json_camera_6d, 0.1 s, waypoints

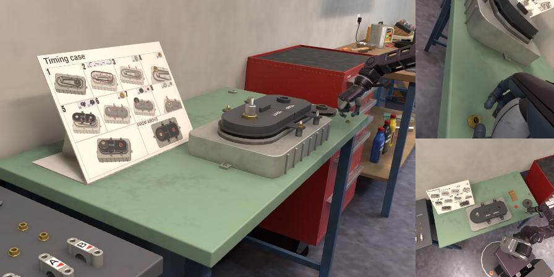R 493 -73 1624, -7 94 33, -91 8 -41, 13, tips 14 22 90, 15 57 92, 6 37 62, -8 34 56, -18 33 50. Base. Camera 455, 7 -94 -33
{"arm": {"position": [0.493, -0.073, 1.624], "rotation": [0.413, 0.329, -0.849, -0.908, 0.081, -0.410], "gripper": 0.013, "thumb": [0.014, 0.022, 0.090], "index": [0.015, 0.057, 0.092], "middle": [0.006, 0.037, 0.062], "ring": [-0.008, 0.034, 0.056], "little": [-0.018, 0.033, 0.050]}, "base": [0.000, 0.000, 0.000]}

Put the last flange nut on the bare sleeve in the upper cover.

{"arm": {"position": [0.490, -0.074, 1.625], "rotation": [0.415, 0.329, -0.848, -0.907, 0.081, -0.412], "gripper": 0.012, "thumb": [0.013, 0.022, 0.090], "index": [0.014, 0.057, 0.091], "middle": [0.006, 0.037, 0.061], "ring": [-0.008, 0.034, 0.055], "little": [-0.017, 0.033, 0.050]}, "base": [0.000, 0.000, 0.000]}
